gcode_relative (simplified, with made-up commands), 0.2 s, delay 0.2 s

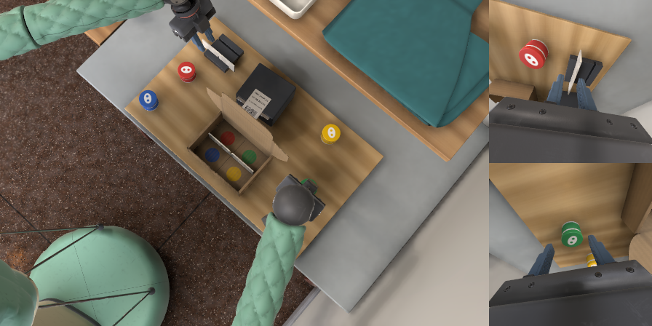R 614 -486 88, 34 -8 -94, 22 98 0, 66. L 837 -66 95, -7 -34 -94, 98 -21 0, 26. Base. Camera 392 -440 1314, 17 10 -98, 49 -87 0

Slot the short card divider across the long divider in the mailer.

T1 G91 G1 X-0.4 Y0.1 Z0.4
T2 G91 G1 X-0.4 Y0.1 Z0.4
